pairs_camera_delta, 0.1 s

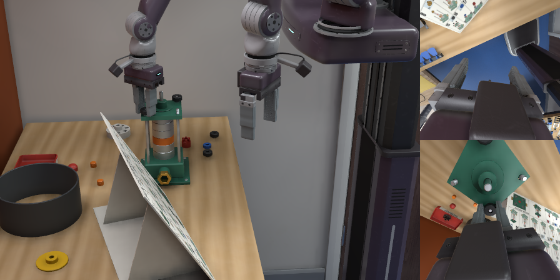R -169 -81 1635, 1 90 44, 83 24 -51, 27. L 103 -34 1298, 1 90 43, 50 -38 78, 94. Base. Camera 855, -1 -90 -44

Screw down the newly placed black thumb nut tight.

R: position x=+0 y=+0 z=+0 rotation rx=+0.0 ry=-0.1 rz=+0.0 grip=+11 | L: position x=+0 y=+0 z=+0 | base forward=+0 left=+0 turn_left=+0.0
